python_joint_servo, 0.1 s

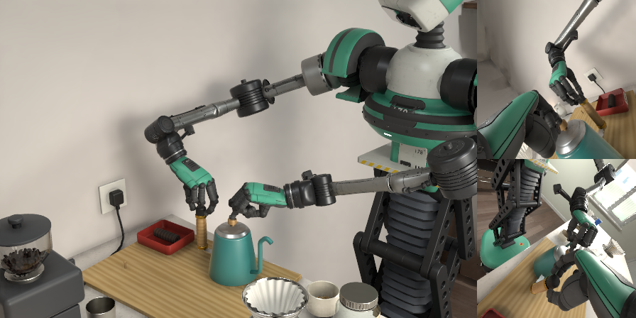R joints 51 54 -48 70 103 -95 -97, 456 -331 162, 0 0 -100, -27 96 0, 29, tips 15 25 124, 24 69 125, 7 69 125, -10 41 66, -21 39 59. L joints 75 10 -112 94 -24 -42 109, 440 -219 172, 44 -48 -76, -51 56 -65, 0, tips 21 -44 80, 17 -51 125, 6 -44 75, -10 -40 66, -22 -39 60. Torso joints 459. Base. Camera 1292 697 811, -64 -68 -37, -72 69 -1
right.servo_j([0.883, 0.936, -0.833, 1.214, 1.795, -1.655, -1.687])
right.gripper.move(0.029)
right.move_thumb(0.015, 0.025, 0.124)
right.move_index(0.024, 0.069, 0.125)
right.move_middle(0.007, 0.069, 0.125)
right.move_ring(-0.010, 0.041, 0.066)
right.move_little(-0.021, 0.039, 0.059)
left.servo_j([1.302, 0.166, -1.952, 1.637, -0.420, -0.740, 1.909])
left.gripper.move(0.000)
left.move_thumb(0.021, -0.044, 0.080)
left.move_index(0.017, -0.051, 0.125)
left.move_middle(0.006, -0.044, 0.075)
left.move_ring(-0.010, -0.040, 0.066)
left.move_little(-0.022, -0.039, 0.060)
torso.move(0.459)
base.move(0.000, 0.000, 0.000)

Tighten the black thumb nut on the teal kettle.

right.servo_j([1.026, 0.805, -0.956, 1.050, 1.702, -1.893, -2.057])
left.servo_j([1.294, 0.160, -1.958, 1.621, -0.420, -0.732, 1.911])
left.move_thumb(0.021, -0.045, 0.080)
left.move_index(0.017, -0.047, 0.124)
left.move_middle(0.006, -0.043, 0.075)
left.move_ring(-0.010, -0.040, 0.067)
left.move_little(-0.022, -0.039, 0.059)
